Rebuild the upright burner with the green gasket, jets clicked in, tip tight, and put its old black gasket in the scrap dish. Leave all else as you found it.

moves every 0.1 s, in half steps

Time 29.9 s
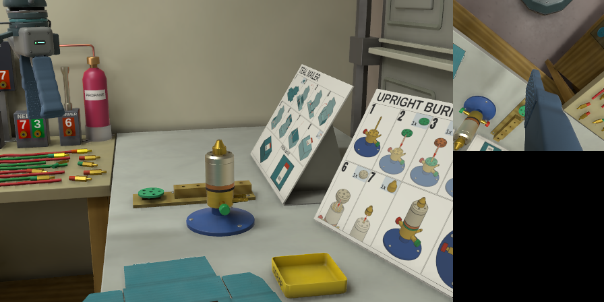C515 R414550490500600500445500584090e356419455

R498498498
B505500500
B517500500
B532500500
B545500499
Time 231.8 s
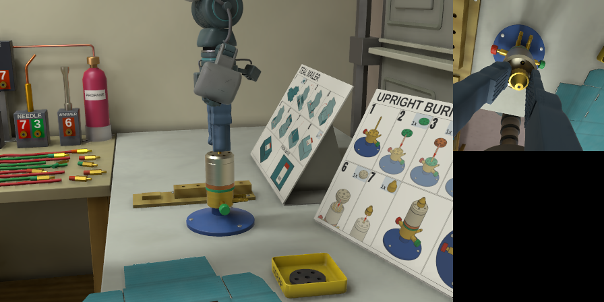C515 R495569501502600492521492403025e422447479

R496510499
R498504498
hold
hold
R492502500500546500500
R487502499500592500500
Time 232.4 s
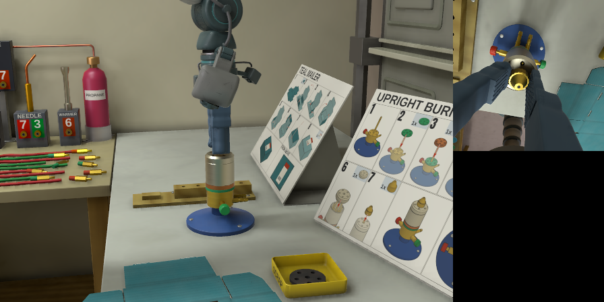C515 R495570501501600492510492401025e423448479

R484502501500614500500
R484502503500616500500
R487502507500616500500
R488500509500616500500
R490500510502616500500
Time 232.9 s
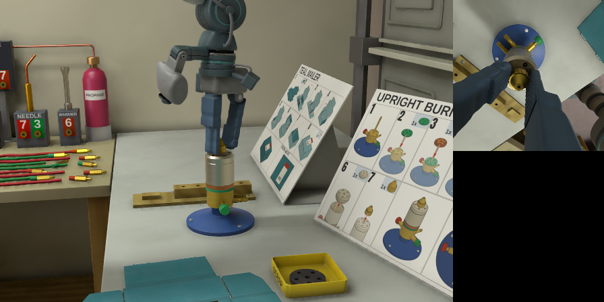C515 R491570502493600495419492441025e424449479

R492500512502616500500
R494500511500614500500
R497500513502614500500
R501500512502616500500
R502500512500616500500
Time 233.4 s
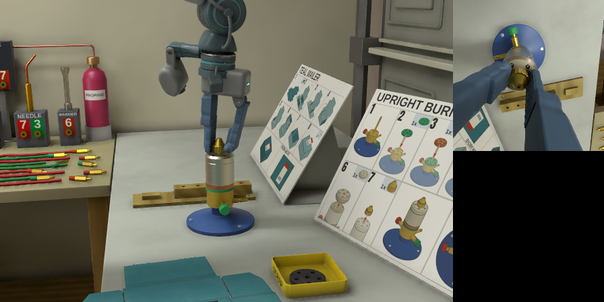C515 R491570506492600503409492541025e424448478

R504500509500616500500
R506498507500614500500
R507498505500614500500
R509498502500614500500
R510498500500616498500
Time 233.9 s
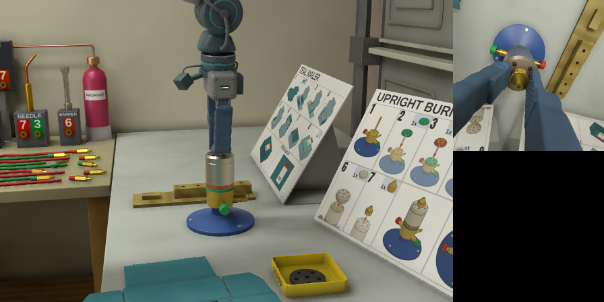C515 R494570508499600508489492599025e423447477

R510498498500616498500
R509498496500614500500
R509498492500614500500
R506498491500614498500
R504496489500614500500
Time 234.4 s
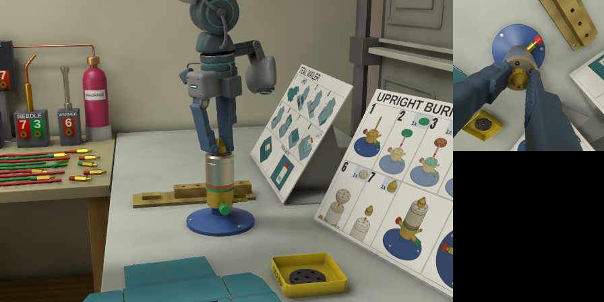C515 R497570506506600504581492558025e422446478

R501496487500614500500
R499496488500614500500
R497496486500614500500
R493496487500616500500
R491496488500616500500
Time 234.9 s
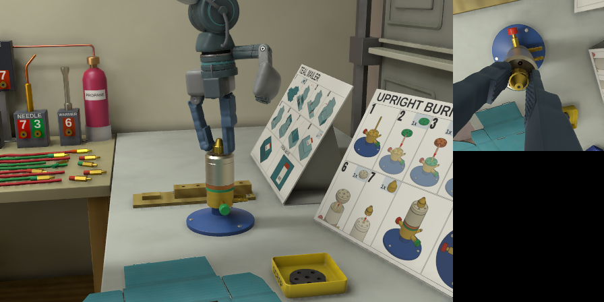C515 R497570503507600497591492459025e422447479

R490496490500606500500
R492496493500568500500
hold
hold
hold
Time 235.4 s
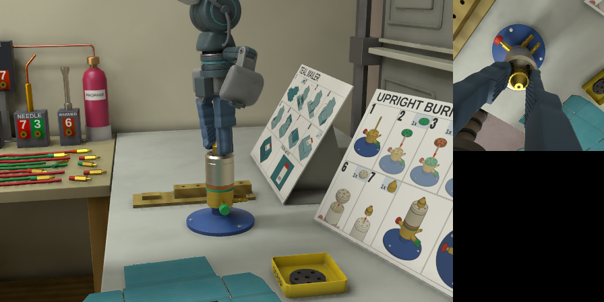C515 R496570502505600493559492420025e422447479

R498496500500500500513
hold
hold
hold
R500496502500476500500
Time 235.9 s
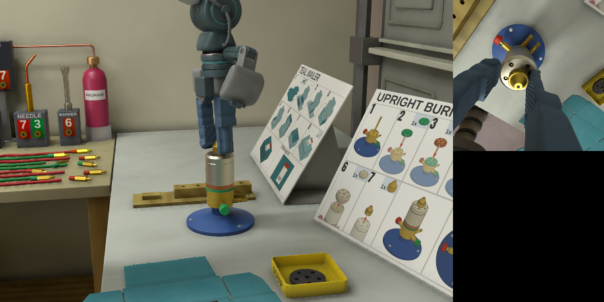C515 R496570502505600493561492421038e422447479

R505494503500436500500
R508494507500404500500
R504496511500394500500
R501498514500392498500
R499498515500392498500
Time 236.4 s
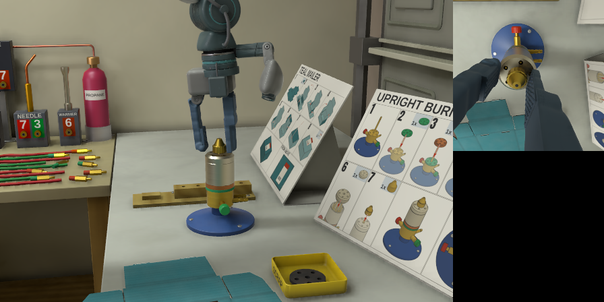C515 R498570504508600499600492496038e422447479

R495498515500394500500
R495498515500394500500
R491498514500392500500
R488496511502392500500
R485496507502392502500
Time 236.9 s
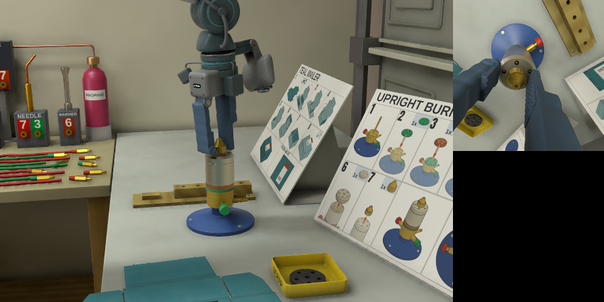C515 R496570508505600506558492581038e422447478

R485498505500394500500
R483498506500394500500
R482498502500392500500
R483498497500392500500
R483498495500394500500
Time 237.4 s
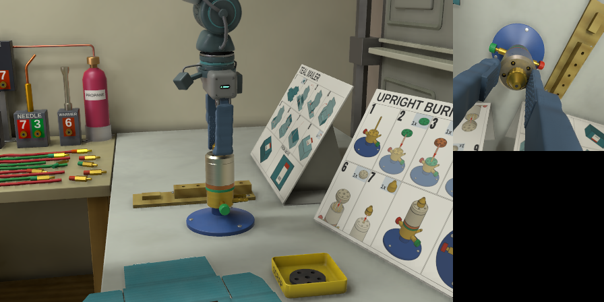C515 R493570508498600507465492593038e423447478

R484496493500394500500
R486496491500392500500
R487498488498392500500
R491498486498394500500
R493498485500394500500
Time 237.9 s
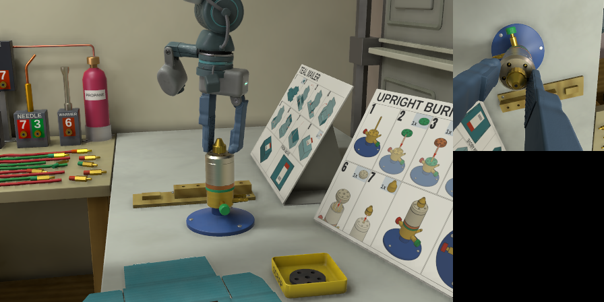C515 R490570505493600502403492523038e423448478

R497498484500392502500
R499498484498392500500
R503498485498394500500
R503496487500394500500
R508496488500394500500
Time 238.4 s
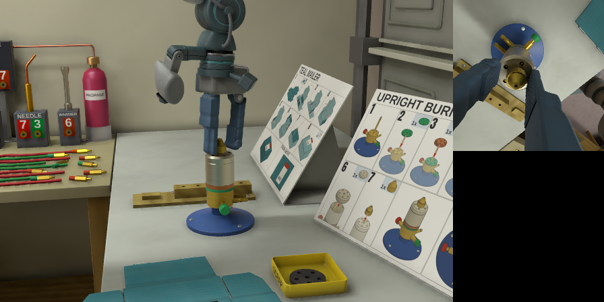C515 R491570501494600495427492432038e423448479

R509498492500392498500
R511500496500392498500
R512500499500394500500
R513504501500394500500
R509504502500416498500
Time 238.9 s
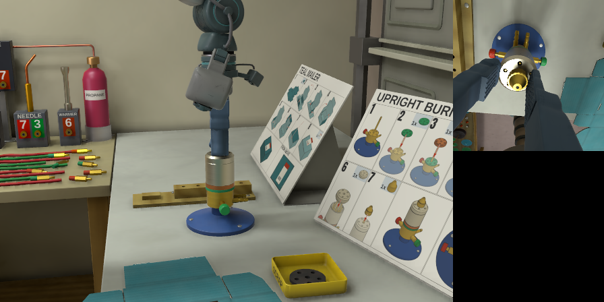C515 R495571501501600492514492401038e423448479

R502502502500458498500
hold
hold
R498496500
R498494500500502500462
hold
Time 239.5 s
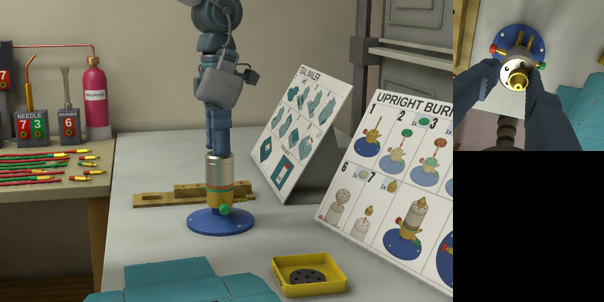C515 R495571501502600492525492403038e423448479

hold
hold
R498496498500508500500
R493496497500544500500
R487496499502582500500
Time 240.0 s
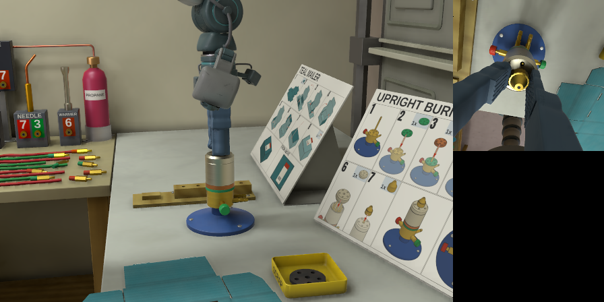C515 R495571501501600491512491401025e423448479

R486496501502602500500
R486496503500608500500
R487496505500608500500
R487496507502608500500
R490496508500608500500
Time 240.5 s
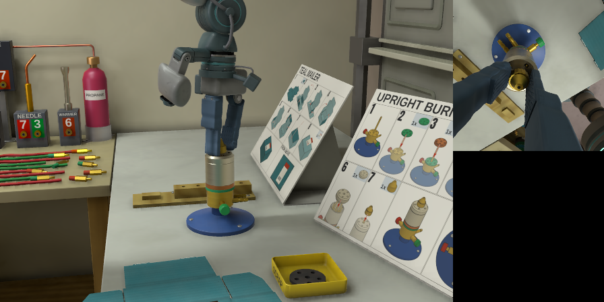C515 R492571502494600494425491434025e424449479

R492496510500606500500
R494496511500606498500
R496496511500608498500
R499496513500608500500
R501496512502608500500
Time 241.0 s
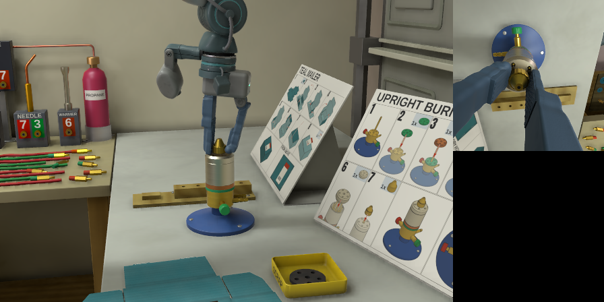C515 R491571505491600501404491526025e424449478

R502496510502606498500
R504496509500606498500
R508496507500608500500
R508496507500608500500
R509496502500606498500
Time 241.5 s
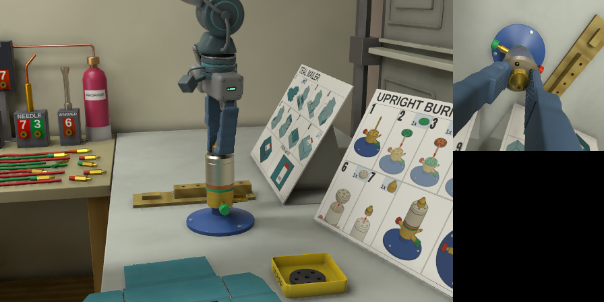C515 R493571508497600507468492594025e424448478

R510496500500606498500
R510496498500608500500
R509496496500608500500
R509496494500608500500
R509496492500606500500
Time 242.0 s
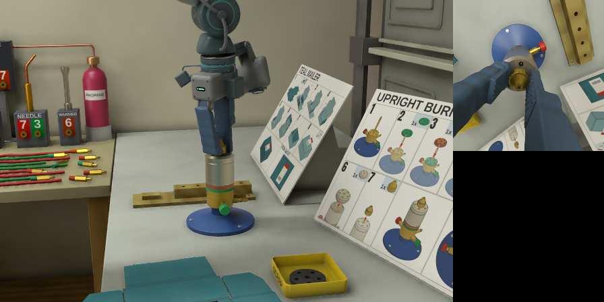C515 R496571507505600506561492579025e423447478

R506496491500606500500
R504496489500608500500
R501496487500608500500
R499496488500606500500
R497496486500606500500
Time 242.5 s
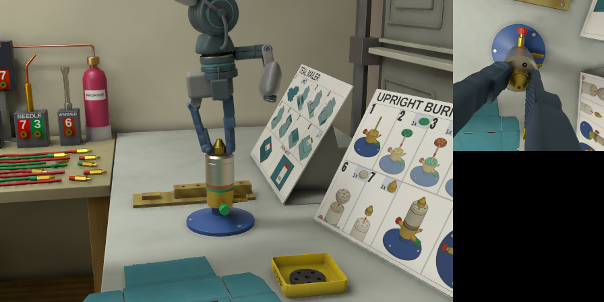C515 R497571504508600500600492494025e422447478

R495496487500608500500
R491496488500608500500
R492496490500600500500
R492496493500564502500
R495496497500526502500
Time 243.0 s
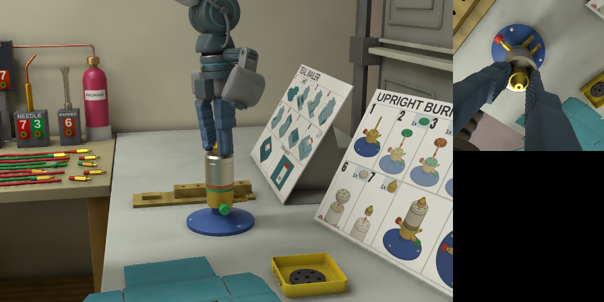C515 R496571502505600493561492421025e422448479

hold
hold
R498496498500498500513
hold
hold
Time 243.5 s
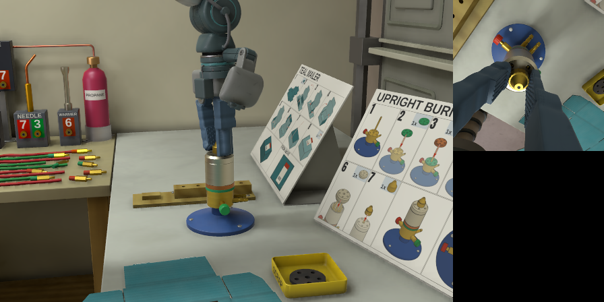C515 R496571501505600493559492420031e423448479

hold
R498496500
hold
R498498500500494500500
R503496503500458500500
R509494504500418500500
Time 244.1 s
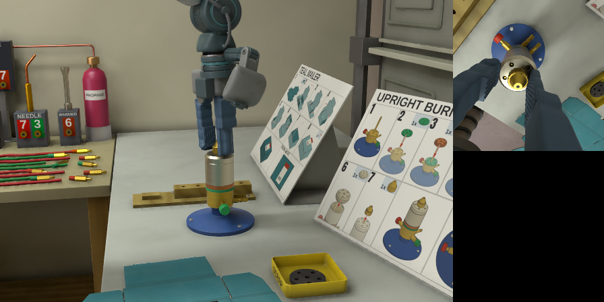C515 R497571502505600494569492428038e423448479

R508494509500396500500
R505496513502392500500
R499498516502392500500
R497498515500392500500
R495496515500392500500
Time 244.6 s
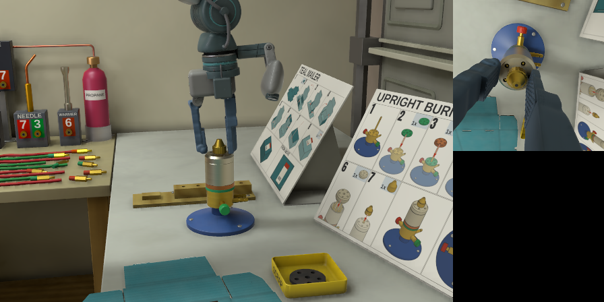C515 R498570505507600501598493516038e423447478

R493496516502394500500
R488498513502394500500
R486498511500392500500
R484496510500392500500
R483496506500392500500
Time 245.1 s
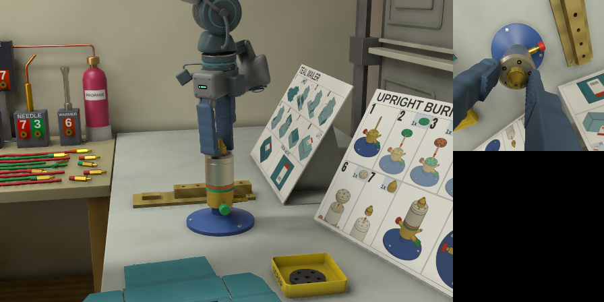C515 R496570508503600507542493591038e423447478

R482498502500394500500
R482498500500394500500
R481498498500392500500
R484496493500392500500
R486496491500394502500
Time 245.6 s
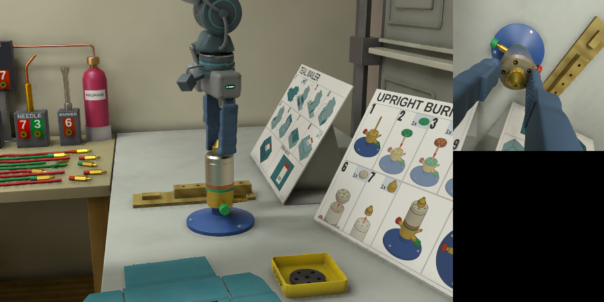C515 R492570508497600507456493590038e423447478

R487498488500394502500
R489498488500392500500
R491496486500392500500
R493496485500394500500
R499498484500394500500
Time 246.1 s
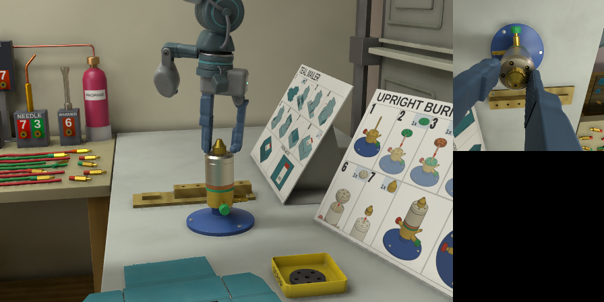C515 R490570504492600501400492504038e423448478

R501498485498392500500
R503496485498392500500
R505496487500394500500
R508498488500394500500
R511498494500394498500
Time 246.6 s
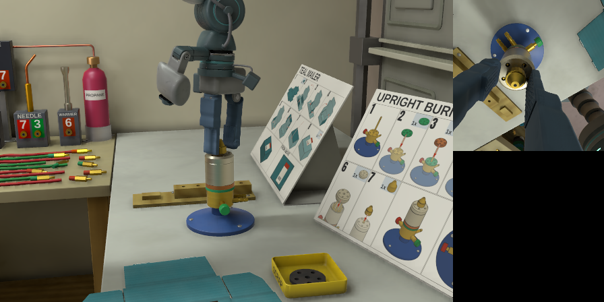C515 R492570501495600494442492419038e423448479

R514500497500392498500
R513498501500392500500
R511498502500400500500
R507498503500438498500
R500498500500478498500
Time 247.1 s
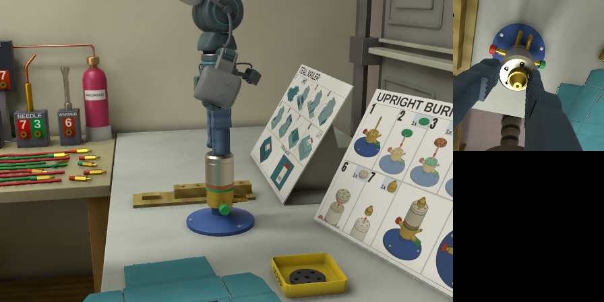C515 R495570501501600492523492403038e423448479

hold
R498496500500500500500
hold
hold
R498498498500500500462
